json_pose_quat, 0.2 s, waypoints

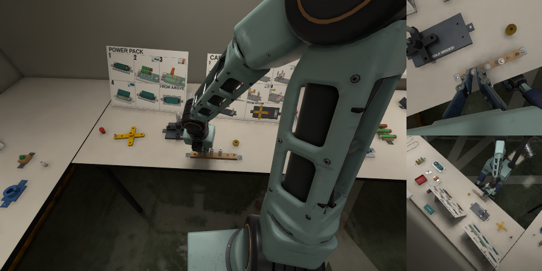R 409 107 856, 29 -8 -95, -25 -97 0, 13. Base. Camera -3 130 1427, 65 -4 -76, -6 -100 0
{"arm": {"position": [0.409, 0.107, 0.856], "rotation": [0.021, 0.980, -0.126, 0.153], "gripper": 0.013}, "base": [0.000, 0.000, 0.000]}

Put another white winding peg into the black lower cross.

{"arm": {"position": [0.409, 0.107, 0.862], "rotation": [0.020, 0.980, -0.124, 0.153], "gripper": 0.000}}
